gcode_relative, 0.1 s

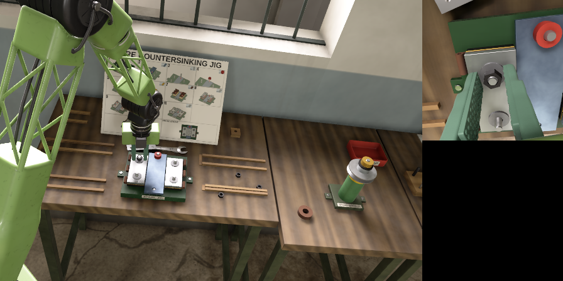R 616 144 46, 0 0 -100, 79 -62 0, 25. Base. Camera 17 -529 1003, 60 42 -68, 67 -73 15

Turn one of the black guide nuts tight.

G91 G1 X0.0 Y0.0 Z0.0 A-0.2 B-0.1 C9.0 S25.0
